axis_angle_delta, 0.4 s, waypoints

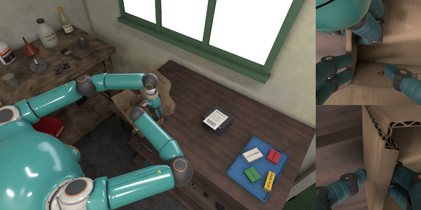R 539 -113 855, 42 6 -91, 18 97 15, 4, tips 0 -9 143, 12 13 146, -12 12 146. L 583 -92 909, 3 -2 -100, 21 98 -1, 40, tips 0 29 145, 12 -27 146, -12 -28 146. Base. Camera 111 -556 1735, 48 45 -75, 64 -76 -4

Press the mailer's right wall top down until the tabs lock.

right position: -0.2 0.2 -1.5; rotation: -0.30 0.89 -0.33 1.0; gripper: 0.0; thumb: 0.0 0.7 -0.3; index: 0.0 -0.2 0.0; middle: 0.0 -0.8 -0.3
left position: 0.0 0.4 -1.5; rotation: 0.87 0.49 -0.05 0.3; gripper: 4.0; thumb: 0.0 0.0 0.0; index: 0.0 0.0 0.1; middle: 0.0 0.0 0.0
base: 0.0 0.0 0.0
